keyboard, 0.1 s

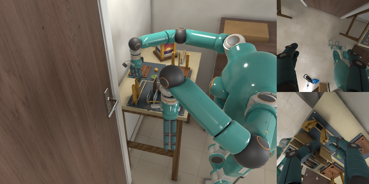R -60 956 1216, -1 100 0, -46 0 89, 31, tips 0 -25 146, 12 24 146, -12 23 146. L 70 694 582, 0 100 1, 7 -1 100, 126, tips 0 75 145, 12 -74 147, -12 -74 147. Base. Camera 1111, -4 66 75, 100 5 0

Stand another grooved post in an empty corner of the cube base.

R> a1 f6 x1
